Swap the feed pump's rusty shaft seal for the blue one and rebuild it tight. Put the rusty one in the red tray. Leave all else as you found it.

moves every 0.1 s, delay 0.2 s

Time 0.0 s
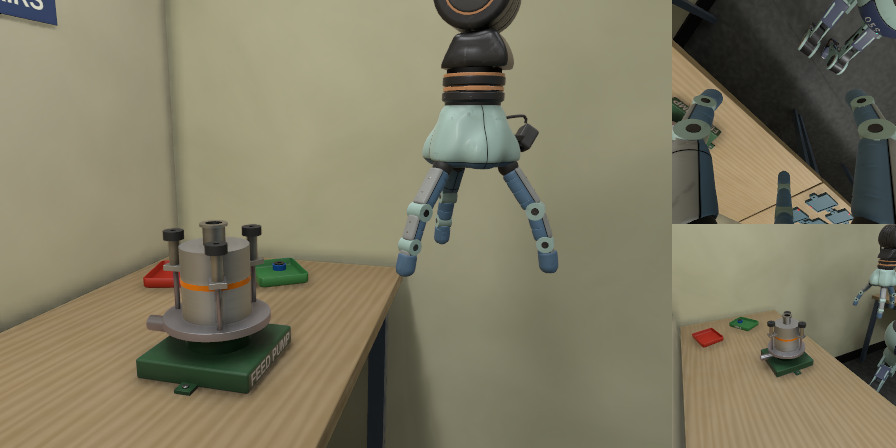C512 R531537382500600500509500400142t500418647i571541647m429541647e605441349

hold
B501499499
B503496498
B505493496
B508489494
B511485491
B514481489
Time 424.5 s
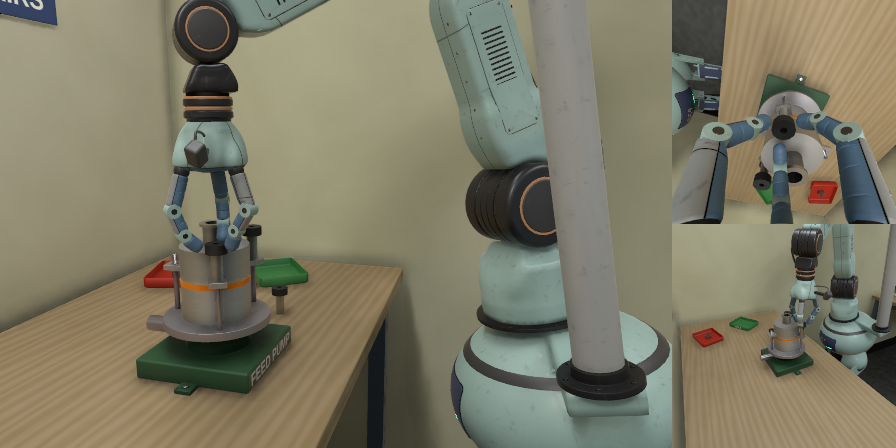C512 R458540413500600500410500544037t500475647i522512647m472510647e535445439

R502480507499472500500
R503488515499458500500i500501500
R505495525500449500500
R507499533500444500500m501500500
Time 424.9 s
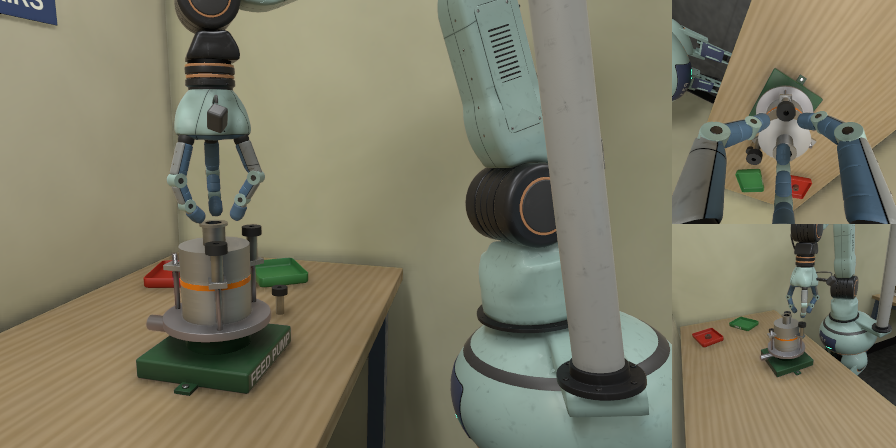C512 R459531415500600499401500515038t500473647i523513647m476513647e538444440

R508500537500444500500
R508500537500444500500
R509500538501443500500
R509501538501444500500
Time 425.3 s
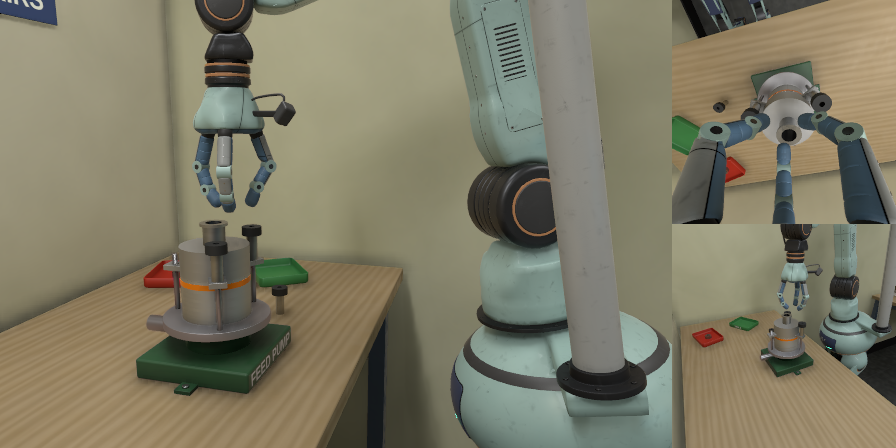C512 R462531429500600499422499438038t500473647i523514647m476513647e544442442

R509506539501444500500
R508513538501444500500
R508525537500445500500
R508535537500449500500
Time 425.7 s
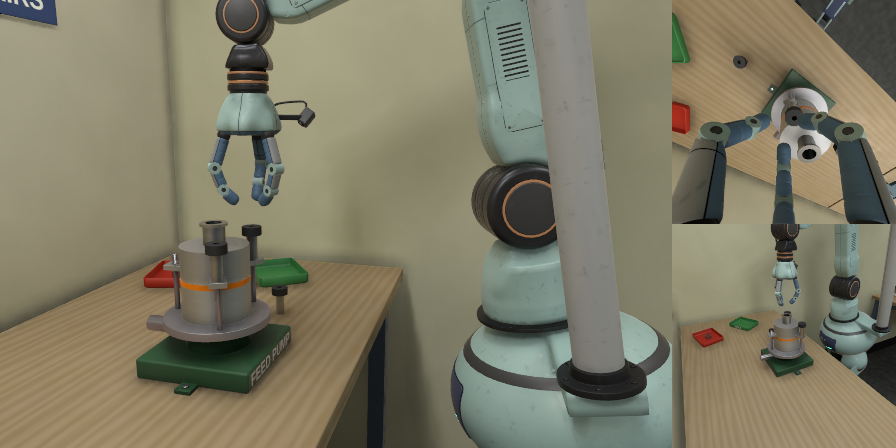C512 R465532447499600499495499400037t500473647i523514647m477513647e548441443

R508541539501458500500
R508543537501473500500
R508543534
R507541530501500500500
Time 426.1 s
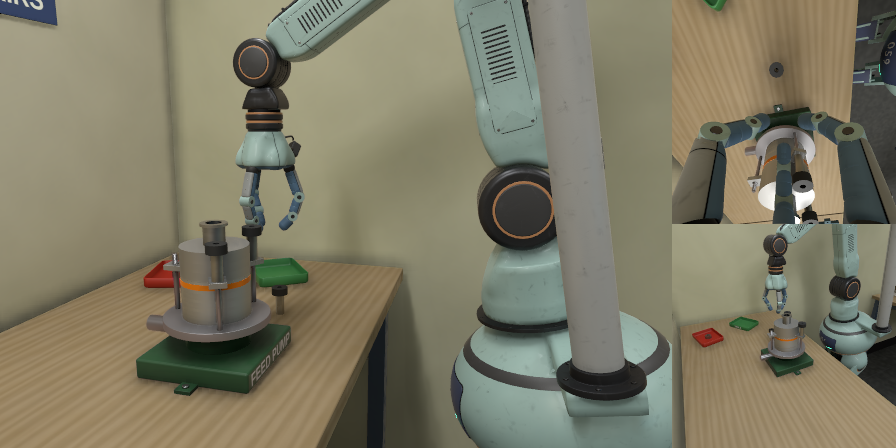C512 R469548463500600499560499420037t500473647i523514647m477513647e544442444

R504533520501504500500
R503523511501504500500
R501513505
R500506501
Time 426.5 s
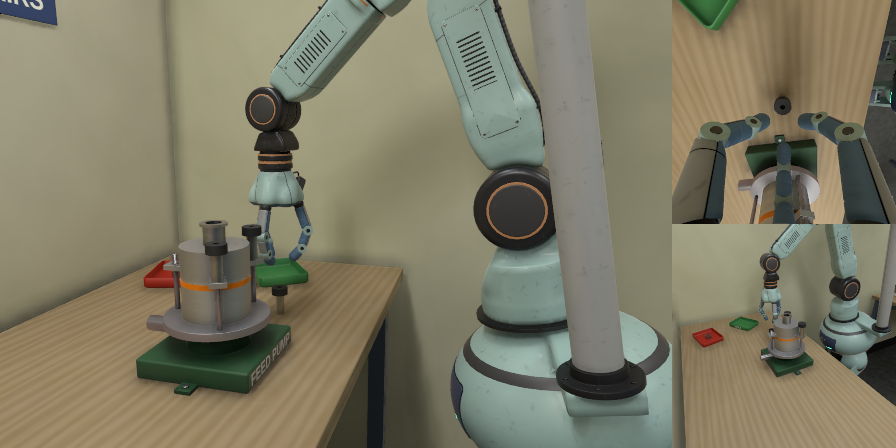C512 R471564475501600499561499421037t500473647i523514647m477513647e534446448

hold
hold
hold
hold
hold
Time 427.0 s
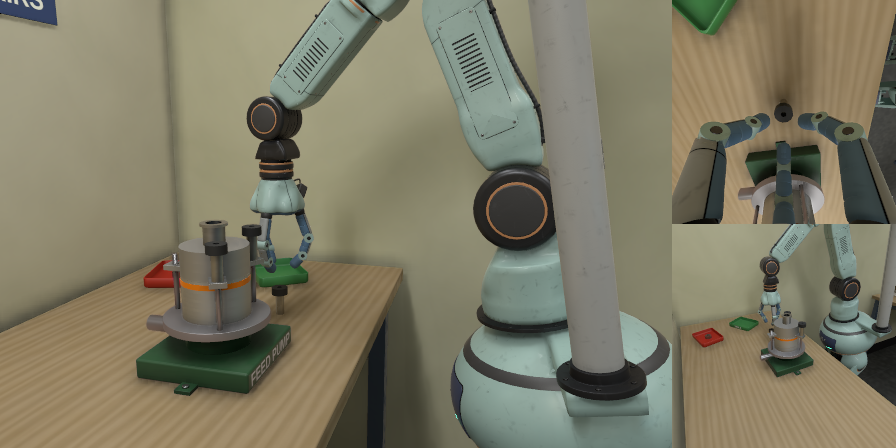C512 R471566475500600500560500420037t500473647i523514647m477513647e532446450

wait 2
R500505500
R500511500
R500518500
R499524500
R499523500
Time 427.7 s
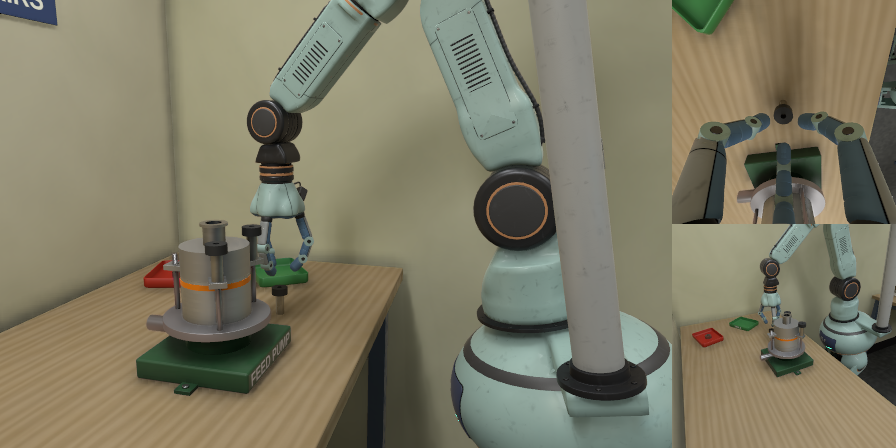C512 R472569475500600500560500420037t500473647i523514647m477513647e531447450

R500519500
R501512500
R501506500
hold
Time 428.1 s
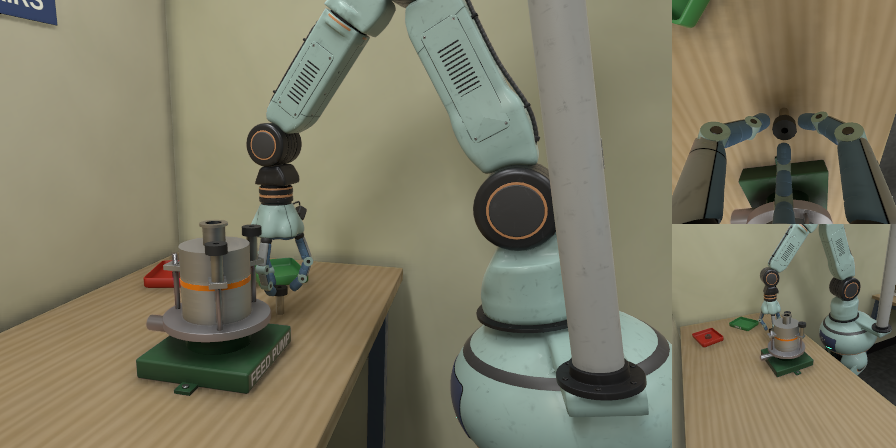C512 R471578475501600500560500420037t500473647i523514647m477513647e524450453

hold
Rt500505500i495497500m504498500
hold
Rt500505500m504498500
Rt500505500i495497500m504498500
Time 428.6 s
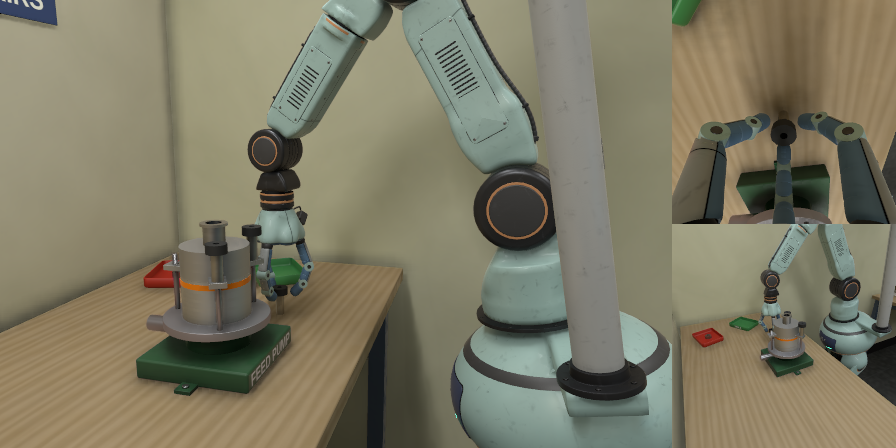C512 R472580475500600500560500420036t500474647i522513647m477513647e524451453

Rt500505500i495497500m504498500
Rt500500499i499499500m504498500
Rt500504498i494496497m505497498
Rt500511495i487492492m512493493
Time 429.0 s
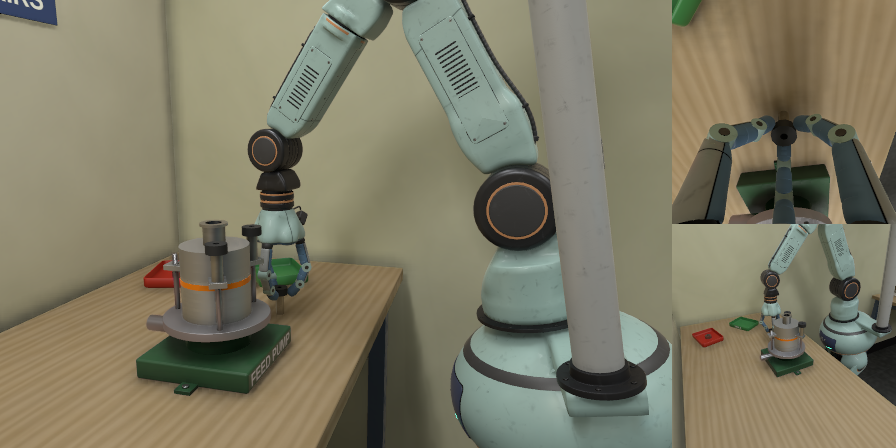C512 R472580475500600500560500420025t500480647i518511648m481511647e524451453

Rt500513495i484491491m514492492
Ri485492492
Ri486492493
hold
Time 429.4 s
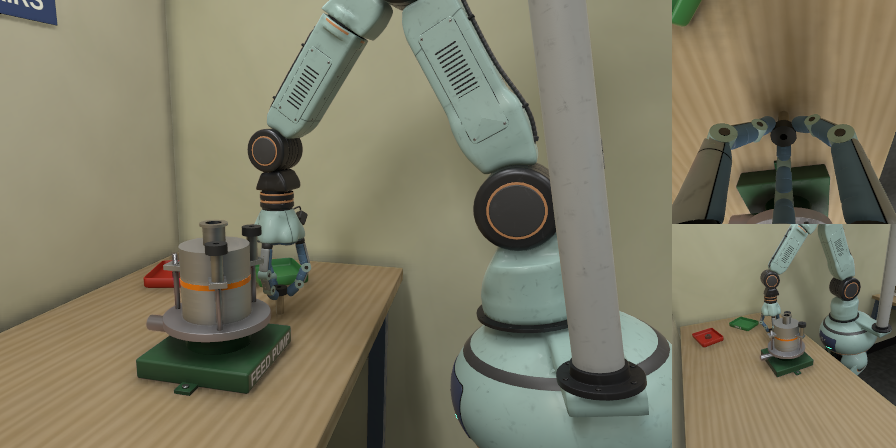C512 R471580475500600500560500420023t500481646i516509646m483510646e524451453

hold
R500497500
R499492500
R499482499
R499473497500499500500
R495468493500495500500
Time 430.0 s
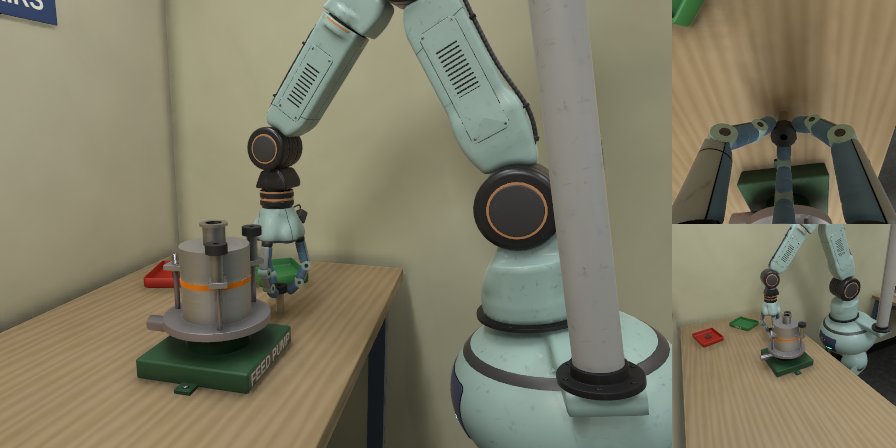C512 R471578475500600500560500420023t500481646i516509646m483510646e525450453

R490465487500491500500t500513494i484491491m516491491
R484465480500487500500t500514493i482490490m518489490
R480464475500484500500t500516492i480489488m520488488
R478464472499482500500
